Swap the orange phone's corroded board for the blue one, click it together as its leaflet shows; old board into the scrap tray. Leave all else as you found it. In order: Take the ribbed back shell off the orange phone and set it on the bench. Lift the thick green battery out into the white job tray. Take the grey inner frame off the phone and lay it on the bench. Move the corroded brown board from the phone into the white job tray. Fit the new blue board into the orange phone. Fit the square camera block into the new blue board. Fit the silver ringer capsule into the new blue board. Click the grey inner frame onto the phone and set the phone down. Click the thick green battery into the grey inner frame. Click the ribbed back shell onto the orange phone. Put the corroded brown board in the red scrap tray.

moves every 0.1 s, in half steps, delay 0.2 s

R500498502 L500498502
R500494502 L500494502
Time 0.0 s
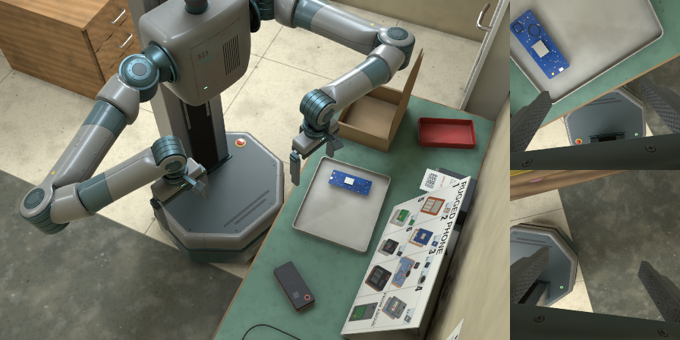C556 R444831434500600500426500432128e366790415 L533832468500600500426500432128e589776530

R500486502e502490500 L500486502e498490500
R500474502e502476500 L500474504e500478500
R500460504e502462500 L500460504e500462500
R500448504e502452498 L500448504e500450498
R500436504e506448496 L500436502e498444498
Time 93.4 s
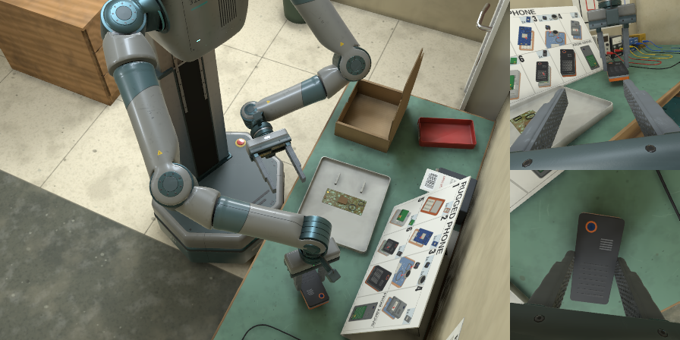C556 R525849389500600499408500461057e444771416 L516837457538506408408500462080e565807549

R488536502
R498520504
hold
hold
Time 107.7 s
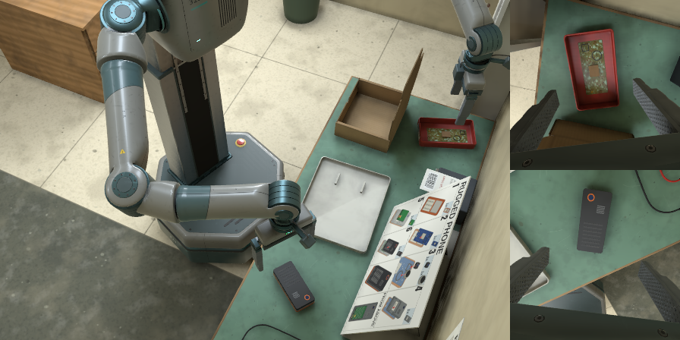C556 R510824397500600500412500453128e426761409 L642823515500600500492500400117e608724587

hold
hold
hold
hold
hold
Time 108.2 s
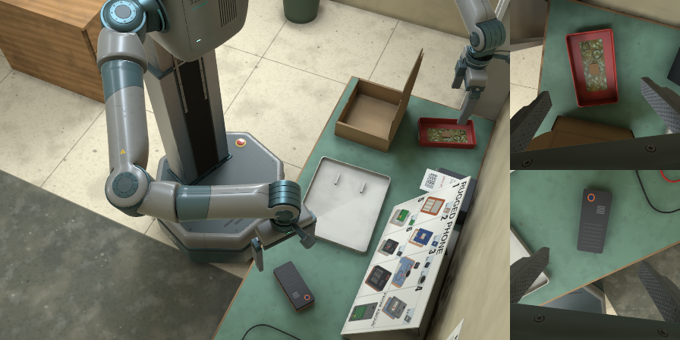C556 R510824397500600500412500453128e426761409 L642821515499600500492500400128e608723587

hold
L496498500
hold
hold
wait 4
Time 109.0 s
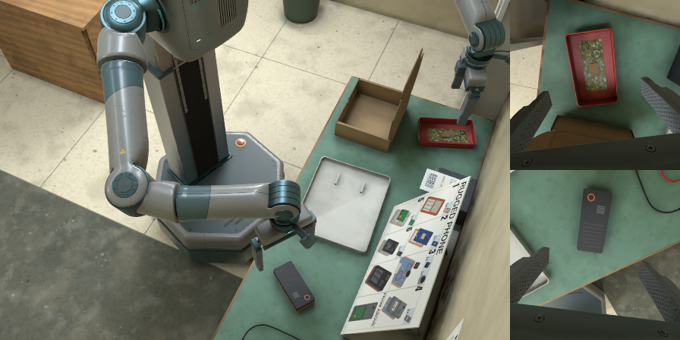C556 R510824397500600500412500453128e426761409 L642821514499600500492500400128e608723587

hold
hold
hold
hold
hold
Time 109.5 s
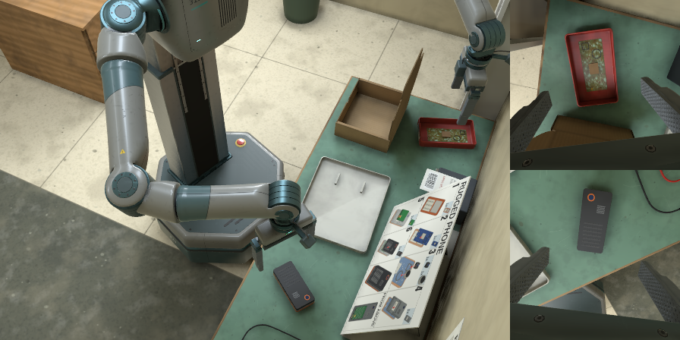C556 R510824397500600500412500453128e426761409 L642821514499600500492500400128e608723587

done
